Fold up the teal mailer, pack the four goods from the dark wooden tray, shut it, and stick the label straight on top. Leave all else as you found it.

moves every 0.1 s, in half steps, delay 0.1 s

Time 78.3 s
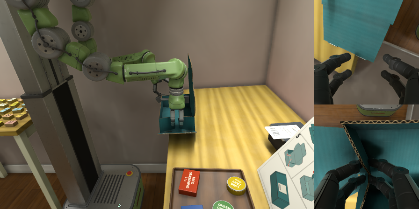C526 R506621443496600500506500600000t520494644i518509645m482507644r482492645e433545436 L496625542536593508409537483059t518538646i518462646m482462646r482538646e398561530

L532506496502504488500
L531486494499502489500
L522460495495500493500
L511440493494498498500
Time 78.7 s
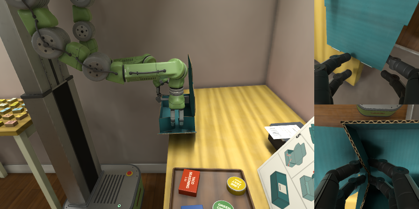C526 R506621443496600500506500600000t520494644i518509645m482507644r482492645e433545436 L503626542544590507412545486060t518539646i518462646m482462646r482538646e400561530

L502432488493494499500
L498428480489492501500
L498430472487494503500
L498434465487496503500t501498500
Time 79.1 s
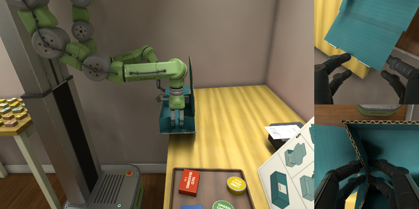C526 R506621443496600500506500600000t520494644i518509645m482507644r482492645e433545436 L503611539544590503413544479061t518539647i518462646m482462646r482538646e400561530

L498442456491498508500
L500448448494502513500t501497500
L505460439499506523500t500497500
L508470431504512532500
